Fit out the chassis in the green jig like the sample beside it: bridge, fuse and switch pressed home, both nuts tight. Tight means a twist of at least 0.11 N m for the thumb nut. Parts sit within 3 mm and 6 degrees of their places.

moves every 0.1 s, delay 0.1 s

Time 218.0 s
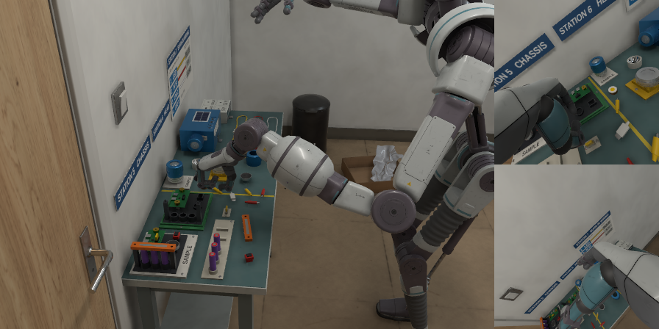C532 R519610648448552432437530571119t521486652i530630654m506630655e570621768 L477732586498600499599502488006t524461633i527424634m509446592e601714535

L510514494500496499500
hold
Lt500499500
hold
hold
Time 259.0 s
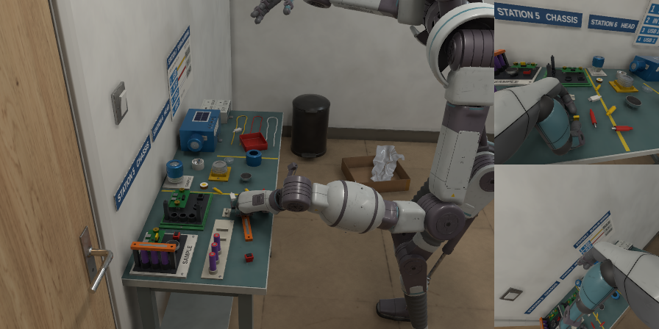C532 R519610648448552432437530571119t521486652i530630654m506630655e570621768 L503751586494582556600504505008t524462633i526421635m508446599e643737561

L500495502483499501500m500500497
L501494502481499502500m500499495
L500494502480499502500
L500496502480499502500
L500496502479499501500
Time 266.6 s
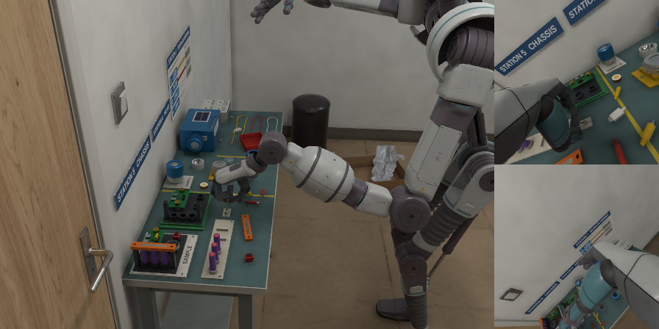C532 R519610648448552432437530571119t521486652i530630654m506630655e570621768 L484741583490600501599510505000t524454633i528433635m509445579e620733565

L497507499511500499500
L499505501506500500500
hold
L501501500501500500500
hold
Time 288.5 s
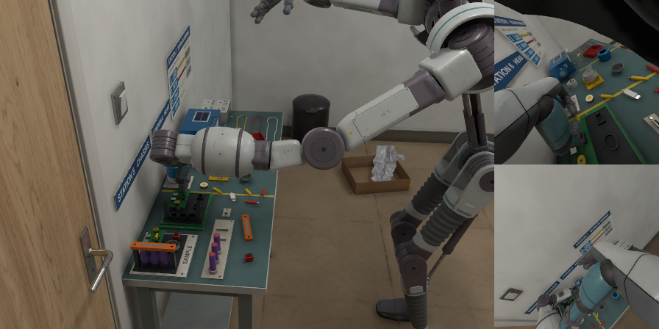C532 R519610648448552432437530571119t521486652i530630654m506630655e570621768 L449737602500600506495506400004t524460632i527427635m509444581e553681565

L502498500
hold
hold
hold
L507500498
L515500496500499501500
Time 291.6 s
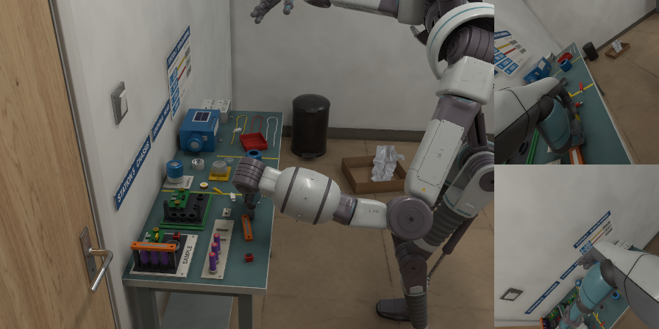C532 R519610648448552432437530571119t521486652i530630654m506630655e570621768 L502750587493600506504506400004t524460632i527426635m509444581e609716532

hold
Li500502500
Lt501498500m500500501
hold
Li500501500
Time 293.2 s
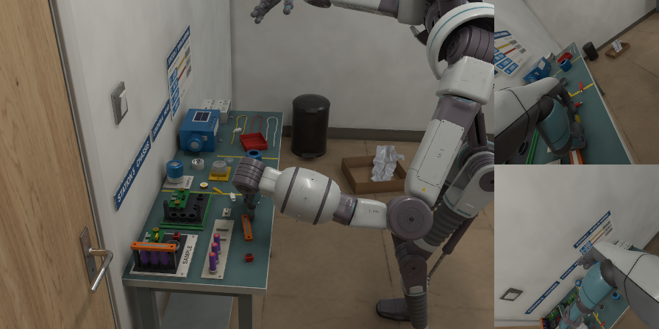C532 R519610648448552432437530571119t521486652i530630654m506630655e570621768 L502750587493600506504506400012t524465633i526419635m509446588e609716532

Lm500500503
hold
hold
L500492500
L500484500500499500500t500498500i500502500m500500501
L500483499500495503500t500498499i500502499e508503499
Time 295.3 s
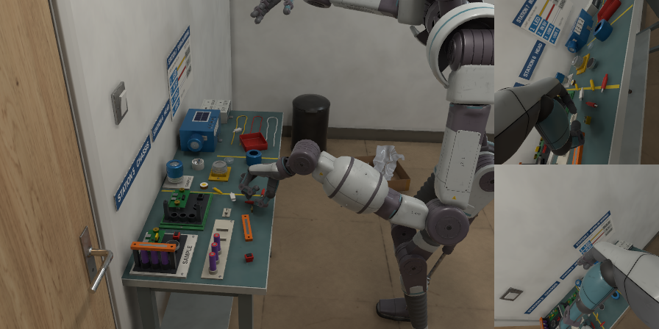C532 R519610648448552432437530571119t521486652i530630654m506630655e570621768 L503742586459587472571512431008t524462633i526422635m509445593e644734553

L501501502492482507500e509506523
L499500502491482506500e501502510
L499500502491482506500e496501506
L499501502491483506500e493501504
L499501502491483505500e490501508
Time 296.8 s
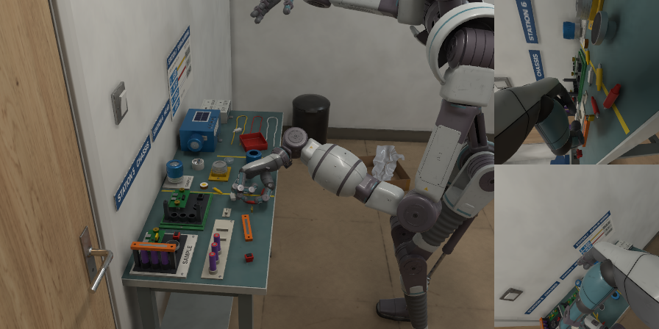C532 R519610648448552432437530571119t521486652i530630654m506630655e570621768 L503741584487556418598517496008t524462633i526422635m509445593e630736568

hold
hold
L502506501499504500500
L503511502499507500500
L503515501
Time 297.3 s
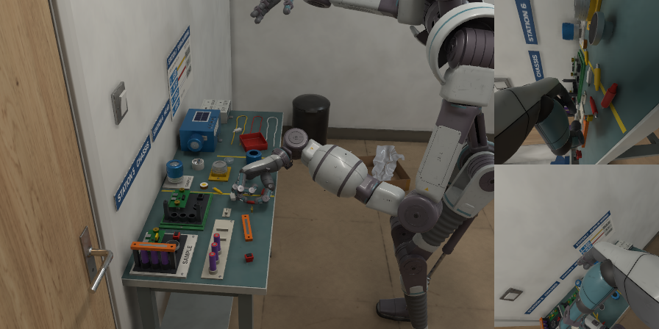C532 R519610648448552432437530571119t521486652i530630654m506630655e570621768 L503743585485556418598517493008t524462633i526422635m509445593e630736568

L501514500
L500513500
L500510501
L500506501
L500503500
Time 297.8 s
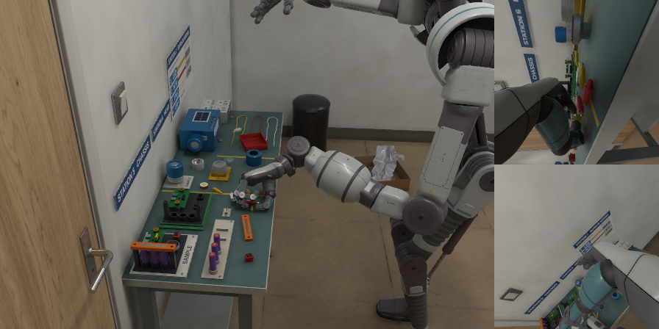C532 R519610648448552432437530571119t521486652i530630654m506630655e570621768 L504749585482556419598517490008t524462633i526422635m509445593e634736565

hold
hold
Lt500496500i500503500
Lt500494500i500505500
hold
Li500505500
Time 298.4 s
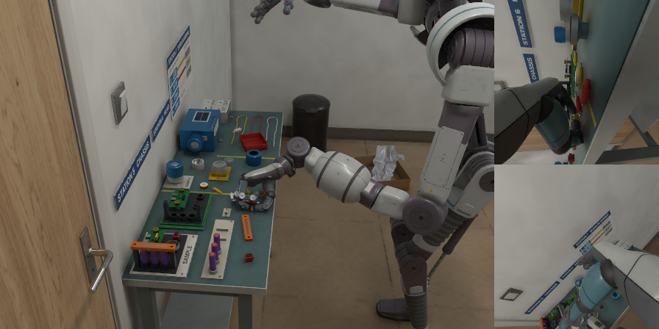C532 R519610648448552432437530571119t521486652i530630654m506630655e570621768 L504749585482556419598517490005t524460633i526423635m509445593e634736565

Lt500498500i500505500
Lt500498500i500505500
Lt500497500i500505500
Lt500496500i500505500
Lt500500499i500501499
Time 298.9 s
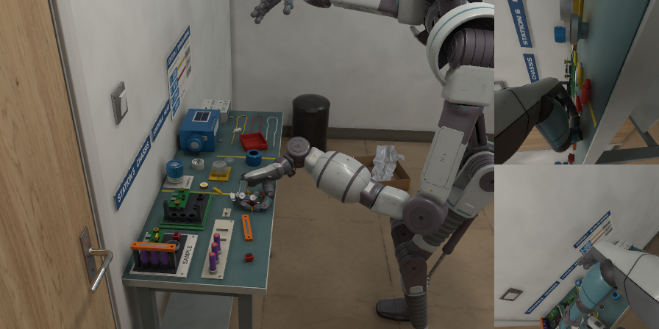C532 R519610648448552432437530571119t521486652i530630654m506630655e570621768 L504749585482556419598517490000t524454633i527431636m509445593e634736565

Lt501499499i501502498m500500498
Lt501497498i501503497m500501496
hold
Li500503499m500500496
Lm500500496
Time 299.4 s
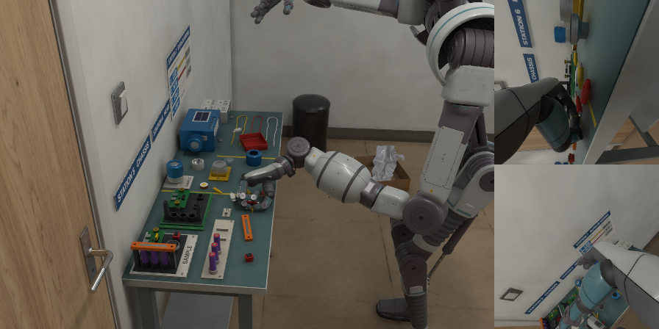C532 R519610648448552432437530571119t521486652i530630654m506630655e570621768 L504749585482556419598517490000t524454633i528432635m509446589e634736565

Lm500500496
Lt501496499m500500496
Lm500500496
hold
L500497500i501504498m500500497
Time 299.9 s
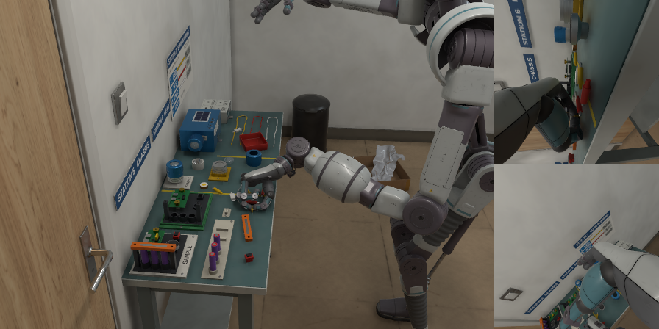C532 R519610648448552432437530571119t521486652i530630654m506630655e570621768 L504749585482556419598517490000t524454633i527432635m509446583e634736565

L500493500
L500490500501500500500m500499498
L500491500502500500500
L500493500507500499500e498499497
L500494499511500498500e499499498
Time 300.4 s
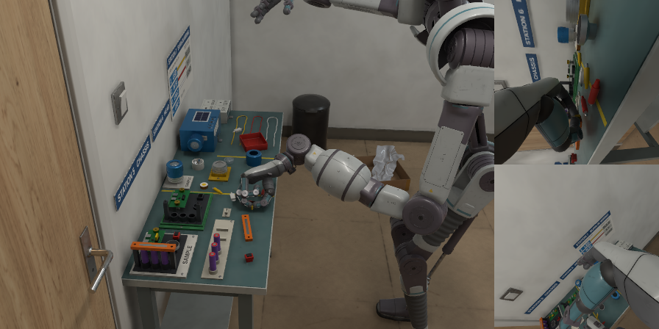C532 R519610648448552432437530571119t521486652i530630654m506630655e570621768 L504746585482557420598517490000t524453633i528433635m509445579e634736565

L499495498516500497500
L499496498519500497500
L499497498520499496500
L500497498520499496500
L500497498521499497500
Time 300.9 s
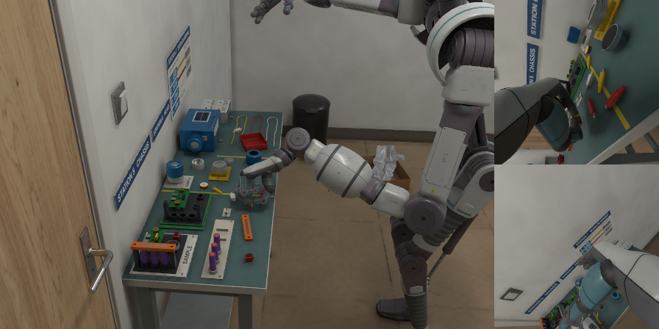C532 R519610648448552432437530571119t521486652i530630654m506630655e570621768 L503745585485575435599515494000t524453633i528433635m509445579e634736566

L500498497521500497500
L499498497521500498500
L499499497520499498500e500500496
L499500497520499498500e499498488
L499499497520499498500e498495479
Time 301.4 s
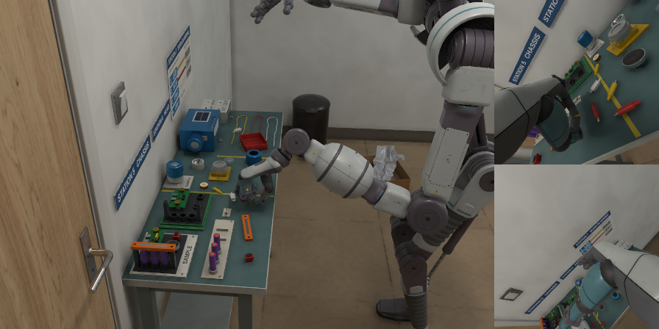C532 R519610648448552432437530571119t521486652i530630654m506630655e570621768 L504745585490595469599511500000t524453633i528433635m509445579e635737567

L499499497521500498500
L500500496521500498500
L500501497521500498500
L499500497521499498500
L499502497521499498500
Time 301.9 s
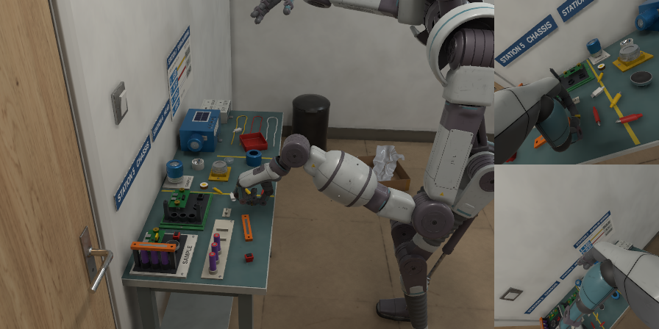C532 R519610648448552432437530571119t521486652i530630654m506630655e570621768 L503745585493600500600507504000t524453633i528433635m509445579e636736561

L500503496521499499500
L500503497521499499500
L500503497521499499500
L500503498519500500500
L500504498517500500500e507499491
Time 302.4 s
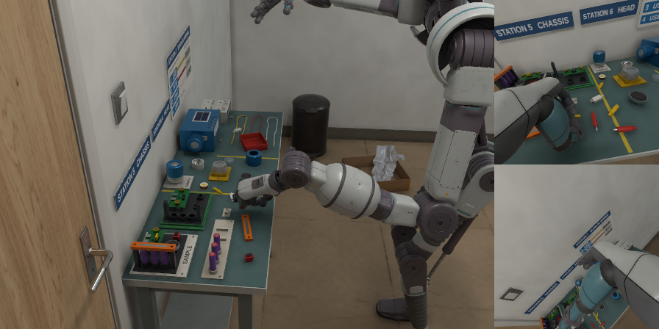C532 R519610648448552432437530571119t521486652i530630654m506630655e570621768 L503746586495592539600502507000t524453633i528433635m509445579e639736563

L500506498513500500500e507497484
L500507497508499500500e506497484
L500505499e504498492
hold
L500500501
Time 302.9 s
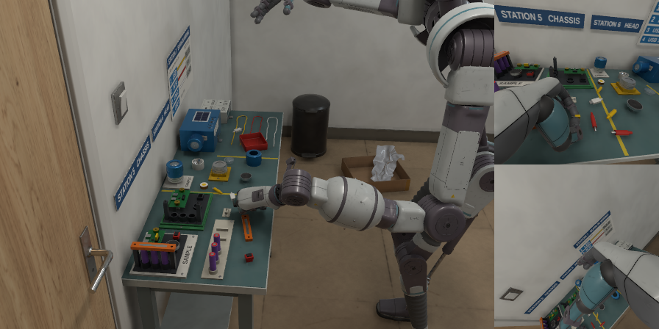C532 R519610648448552432437530571119t521486652i530630654m506630655e570621768 L503748585495583556600501508000t524453633i528433635m509445579e642736558

hold
hold
hold
L500504501501500500500
L500508503
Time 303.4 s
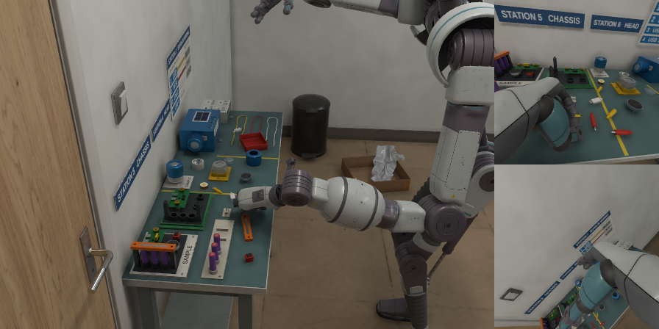C532 R519610648448552432437530571119t521486652i530630654m506630655e570621768 L503748586494583556600501508000t524453633i528433635m509445579e642736558

L500510503
L499507501
hold
L500502499
hold
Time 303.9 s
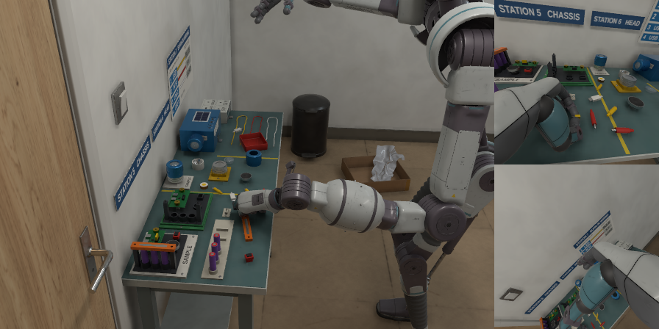C532 R519610648448552432437530571119t521486652i530630654m506630655e570621768 L503751586494582557600501508000t524453633i528433635m509445579e643736559

L500502500
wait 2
L500501500
Lt501497499i500502499
Lt501498499m500500501
hold
Lt500499500i500501500
Lt499500500i501500500m500500499
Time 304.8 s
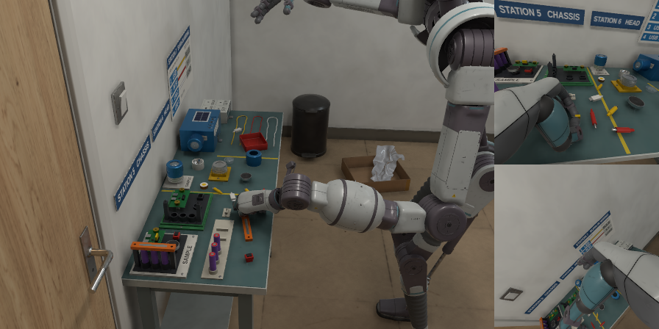C532 R519610648448552432437530571119t521486652i530630654m506630655e570621768 L503751586494582556600502508000t524454633i527432635m509445580e643736559

Lt500501500i500499500
hold
Lt501501500i500499500
Lt500503500i500497500
Lt500508500i499491499m500500503
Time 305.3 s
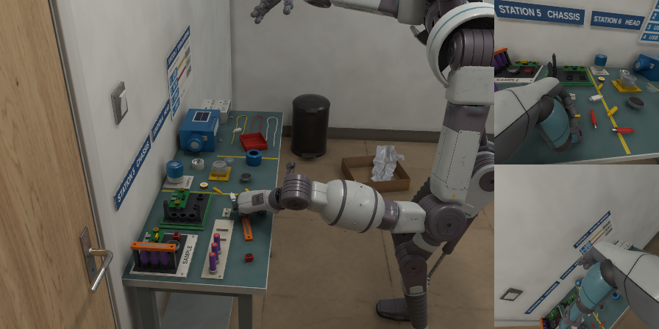C532 R519610648448552432437530571119t521486652i530630654m506630655e570621768 L503751586494582556600502508000t524455633i527431636m509445579e643736558

Lm500501510
Lt500504500i499494500m500499510
Lm500500508
Lm500499508
Lm500499509
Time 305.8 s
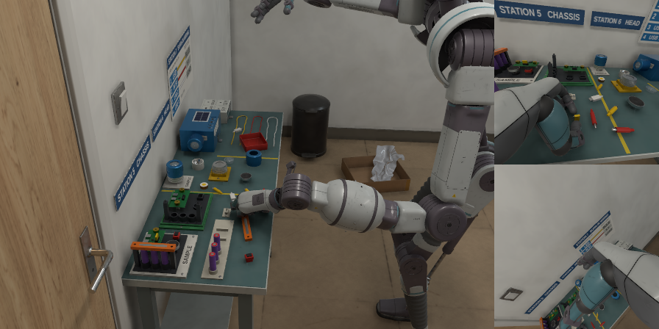C532 R520610648448552432437530571119t521486652i530630654m506630655e570621768 L503751586494582556600502508008t524462633i526422635m509446588e643736558

Lm500498509
hold
hold
L500502501501501499500m500499503
hold
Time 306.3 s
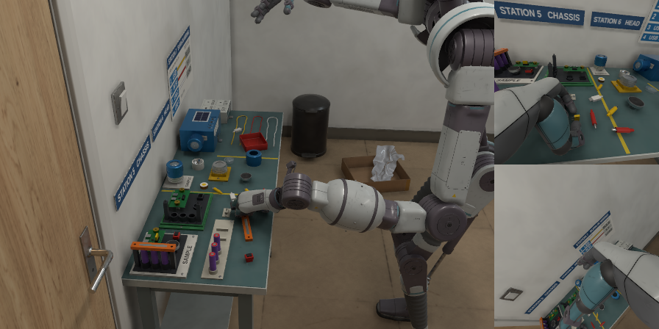C532 R520610648448552432437530571119t521486652i530630654m506630655e570621768 L503751586494582556600502508009t524462633i526421635m509445597e643736559

Lm499499502
L499502500499500500500m499499500
L499500501497500500500m499499499
L499499501492500500500
L500496502488500500500
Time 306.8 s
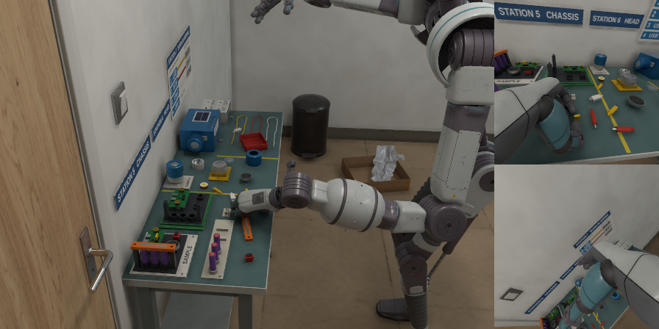C532 R519610648448552432437530571119t521486652i530630654m506630655e570621768 L503751586494584554600502508009t524462633i526421635m508444597e643736558

L500494502484499501500m501500498
L500494502481499501500m501501497
L500495502480499501500
L500496503480499501500m500501498
L500497503480499501500
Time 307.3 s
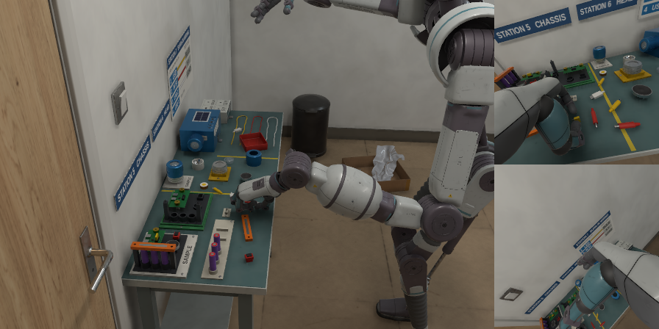C532 R519610648448552432437530571119t521486652i530630654m506630655e570620768 L503749586493596526600505508009t524462633i526421635m509445594e640735557

L500496503479499501500
L500496502479499501500
L500497503480499500500
L500498503480499500500
L500498504480499501500
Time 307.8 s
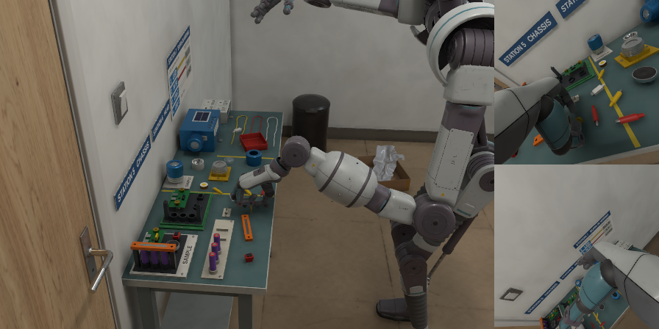C532 R519610648448552432437530571119t521486652i530630654m506630655e570620768 L503748585491599495599509508008t524462633i526421635m509446593e636735559

L500498504480500501500
L500498504480499501500
L500499503479499501500
L500500503479499500500
L500499503480499500500
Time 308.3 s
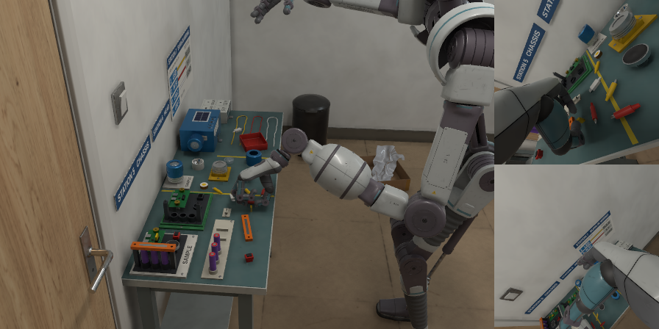C532 R519610648448552432437530571119t521486652i530630654m506630655e570620768 L503746586490590457599513505008t524462633i526421635m509446593e632735561

L500500503480499501500
L500501503480499501500
L500501503479499501500
L500500504480499501500
L500502504480500500500
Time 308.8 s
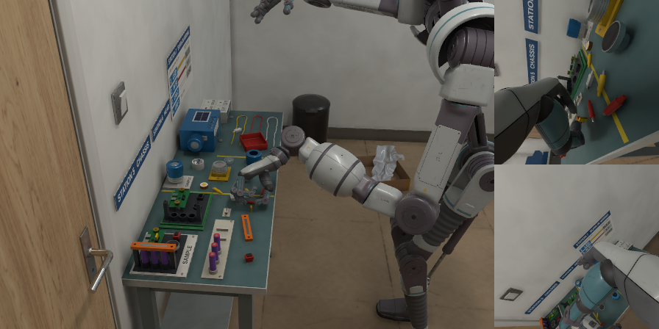C532 R519610648448552432437530571119t521486652i530630654m506630655e570620768 L503745586491570429599516502008t524462633i526421635m509446593e627734563

L500502502481499500500
L500503502482499501500e489497499
L500504502485499501500
L500503501489500500500
L500502501493500500500
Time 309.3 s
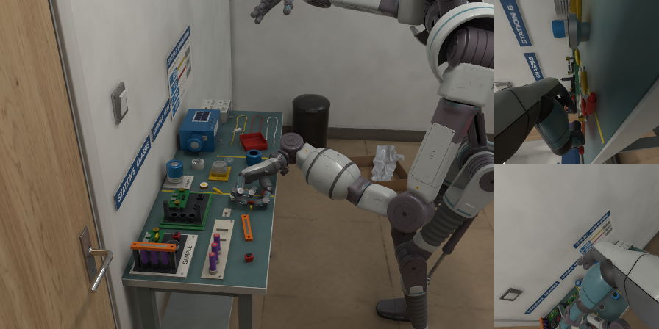C532 R519610648448552432437530571119t521486652i530630654m506630655e570621768 L503746586491545411599517499008t524462633i526421635m509446593e622733563

L500501500
hold
hold
hold
L501505499501503500500
L501509498502506500500
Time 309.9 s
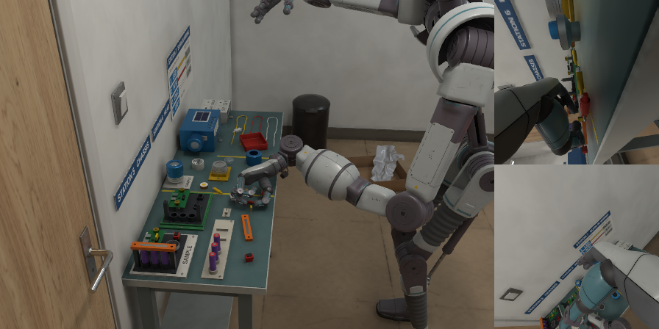C532 R519610648448552432437530571119t521486652i530630654m506630655e570621768 L503746586491541409599517498008t524462633i526421635m509446593e621733563

L501510498502505500500
L500506499
L500504500
hold
hold
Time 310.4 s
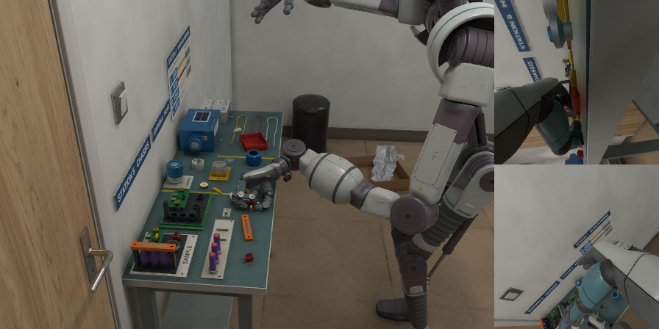C532 R519610648448552432437530571119t521486652i530630654m506630655e570621768 L503749586486543411598517493008t524462633i526421635m509446593e624733560

Lt501497500i500503500
Lt500495500i500505500
Li500505500
Lt501497500i501505500
Lt501497500i501505500
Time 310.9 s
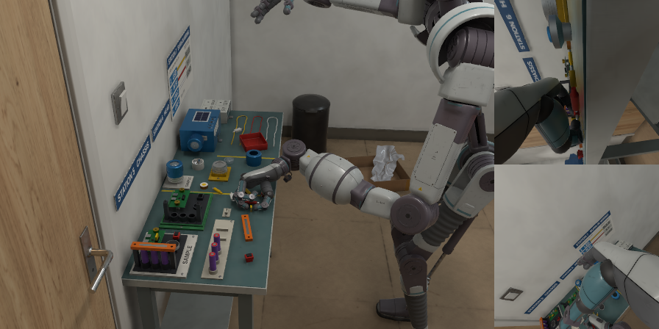C532 R519610648448552432437530571119t521486652i530630654m506630655e570621768 L503749586486543411598517493003t524459633i527425635m509446593e624733560

Li501505500
Lt500497500i500505500
Lt500496500i500505500
Lt500501500i500501500
Lt500499498i500502498m500500499
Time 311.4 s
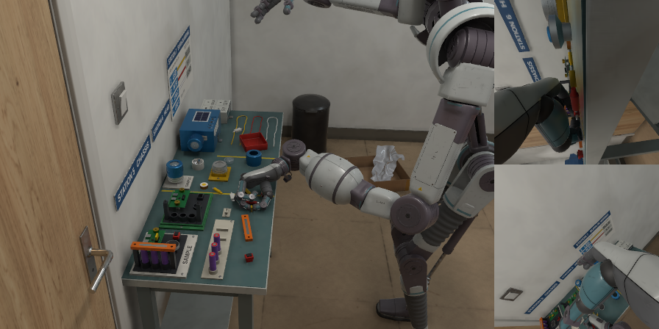C532 R519610648448552432437530571119t521486652i530630654m506630655e570621768 L503749586486543411598517493000t524455634i527432636m509446593e624733560

Lt501497497i501503497m500501496
Lt501496498
Lt501496499i501503499m500500496
Lm500500496
Li500503499m500500496
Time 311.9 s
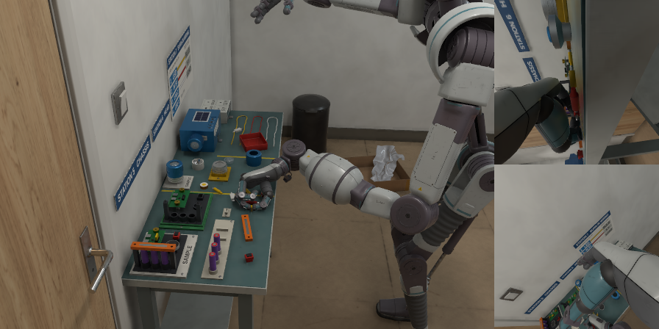C532 R519610648448552432437530571119t521486652i530630654m506630655e570621768 L503749586486543411598517493000t524455632i528433635m509446589e624733560

Lm500500496
hold
Lm500500496
L500497499
L500493499m500500497
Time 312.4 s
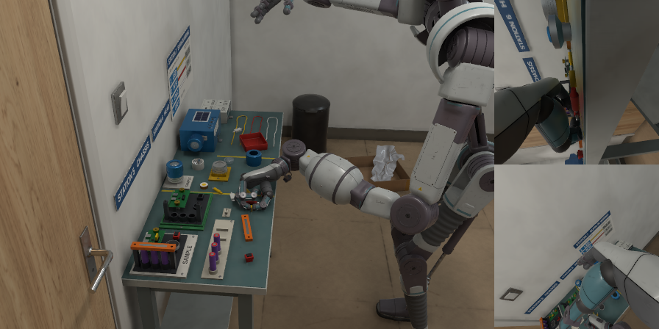C532 R519610648448552432437530571119t521486652i530630654m506630655e570621768 L503749586486543411598517493000t524454633i528433635m509446583e624733560

L500490500502500500500m500499498
L499489500505501500500
L497488499509501499500m500498498
L495488497513500499500
L492488497517500499500
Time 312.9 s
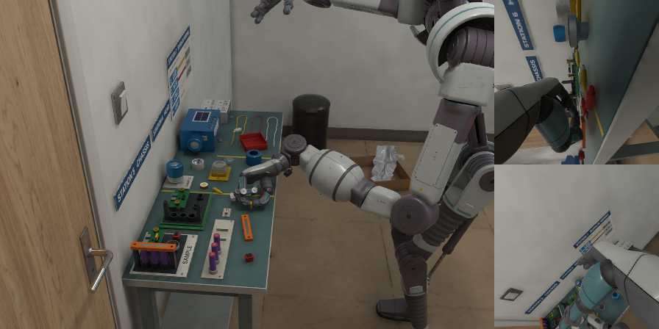C532 R519610648448552432437530571119t521486652i530630654m506630655e570621768 L502745585486549414598517493000t524454633i528433635m509445579e624733560

L490490497519500498500
L489491496520501498500e497499498
L488493496520501499500e496499497
L488494496520501499500e497499498
L487495496520501499500
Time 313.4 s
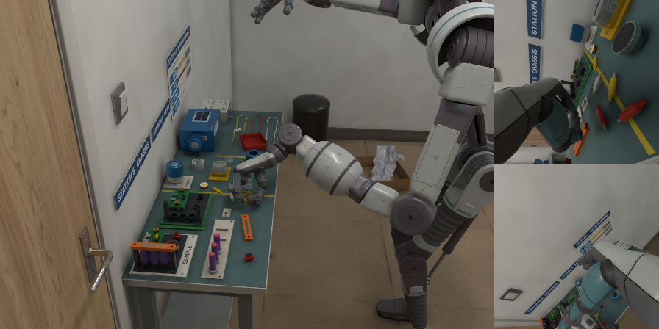C532 R519610648448552432437530571119t521486652i530630654m506630655e570621768 L498741585487574434599516498000t524454633i528433635m509444578e623733559

L487495496520501499500
L487498496520501499500
L487498496520500498500
L487499496520500498500
L487499496520501499500
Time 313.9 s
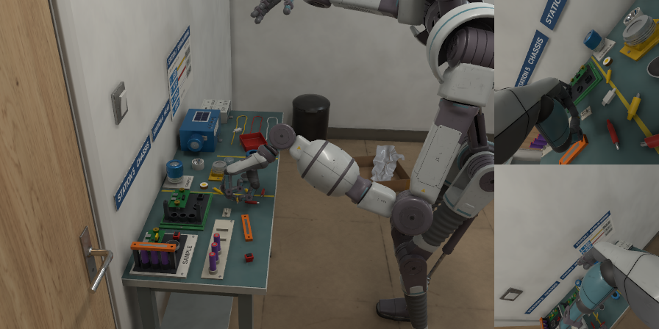C532 R519610648448552432437530571119t521486652i530630654m506630655e570621768 L491740584488592463599514502000t524454633i528433635m509444578e621732560

L488501495519501499500
L488502495519501499500
L489504496520501499500
L491505497519500499500
L493507498516500499500
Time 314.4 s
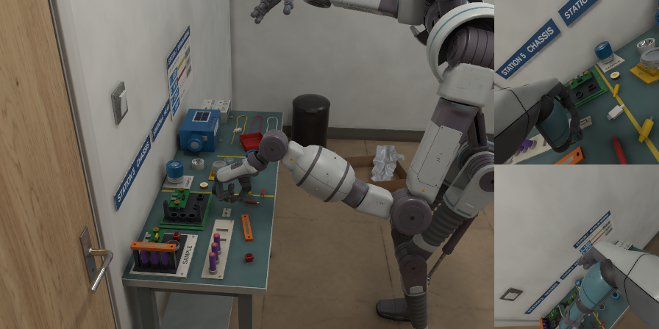C532 R519610648448552432437530571119t521486652i530630654m506630655e570621768 L486741583490599493599511504000t524454633i528433635m509444578e619732561

L496506499512500500500
L498506499509500500500
L500503499505500500500
L500502500
hold
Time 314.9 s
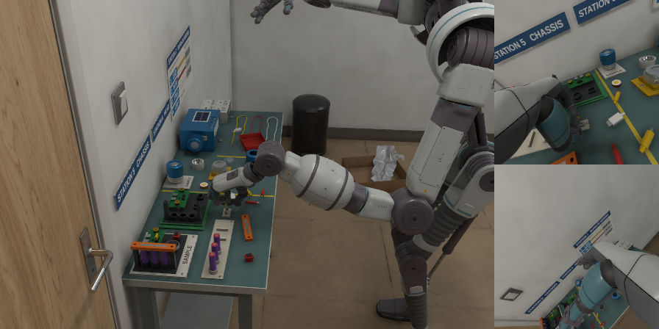C532 R519610648448552432437530571119t521486652i530630654m506630655e570621768 L483744583491598516599508506000t524454633i528433635m509444578e620732561

hold
hold
L500502501
L499505501
L499507500
L500506500
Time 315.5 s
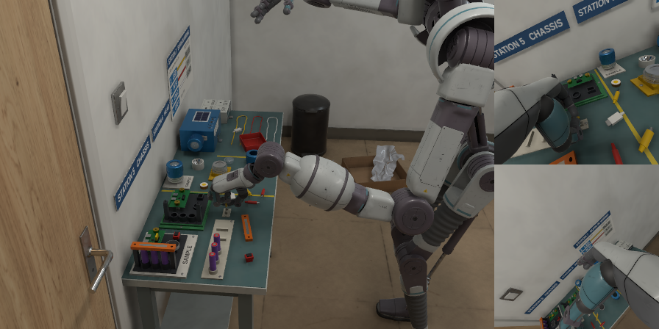C532 R519610648448552432437530571119t521486652i530630654m506630655e570621768 L483745584491598516599508506000t524454633i528433635m509444578e620732561

L500505500
L500504500
hold
L500502500
hold
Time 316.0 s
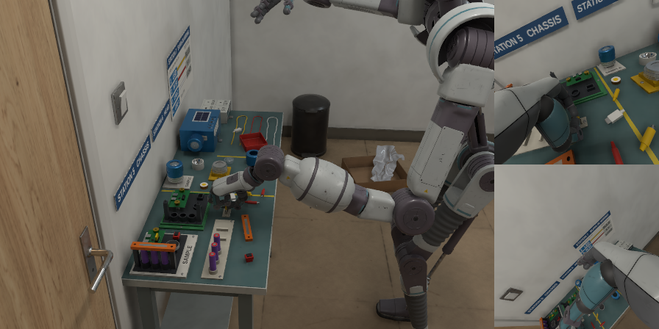C532 R519610648448552432437530571119t521486652i530630654m506630655e570621768 L483747584491598516599508506000t524454633i528433635m509444578e621733562

hold
hold
hold
L500501501502500500500
L500501501504500499500
L500501501507500499500
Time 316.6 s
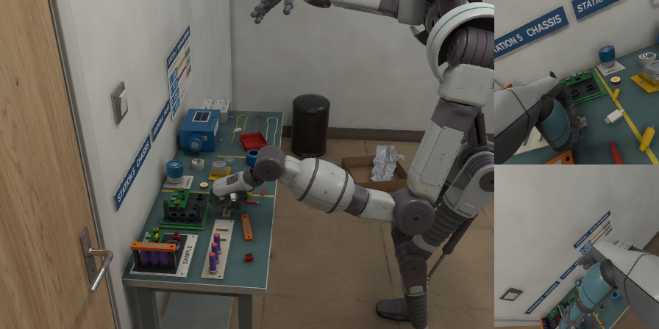C532 R519610648448552432437530571119t521486652i530630654m506630655e570621768 L483748584491598518599508506000t524454633i528433635m509444578e621733562

L500500499510500499500
L500501498513500499500
L500501497514500499500
L500501497514500499500
L500502497510500499500
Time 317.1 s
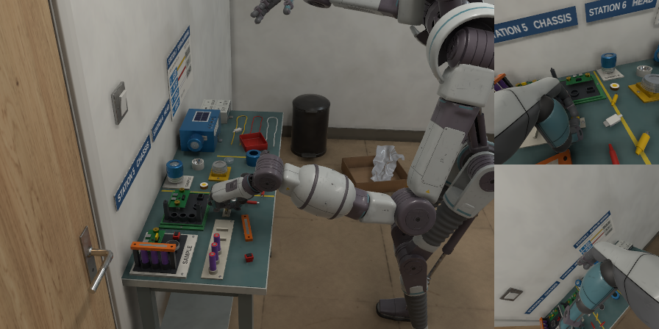C532 R519610648448552432437530571119t521486652i530630654m506630655e570621768 L483748584493593536600505507000t524454633i528433635m509444578e622733562

L500502498506500499500
hold
L500501500501500500500
hold
hold
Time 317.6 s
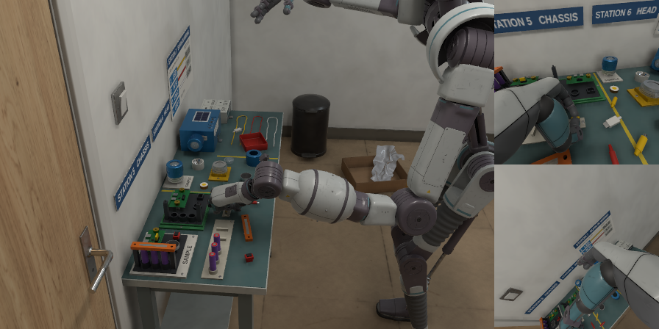C532 R519610648448552432437530571119t521486652i530630654m506630655e570621768 L483748584493590543600504508000t524454633i528433635m509444578e622733562

hold
Lt500497499m500501501
Lt500498499
Lt500499500i500501500m500500501
Lt500501500i500499500m500499499
hold
Lt500501500i500499500
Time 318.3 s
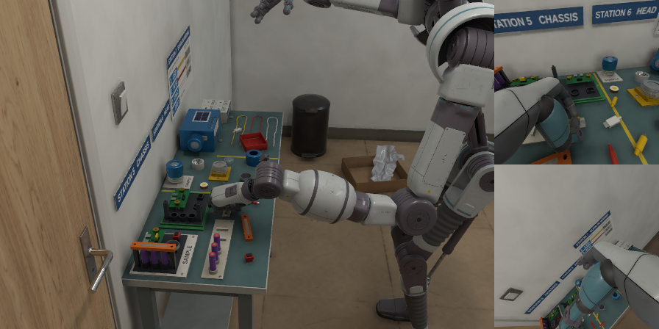C532 R519610648448552432437530571119t521486652i530630654m506630655e570621768 L483749584493590543600504508000t524455633i527433636m509444579e622733562

Lt501501500i500499500
Lt501503500i500497500
Lt500507500i499491500m500501504
Lt500506500m500501507
Lt500503500m500500507
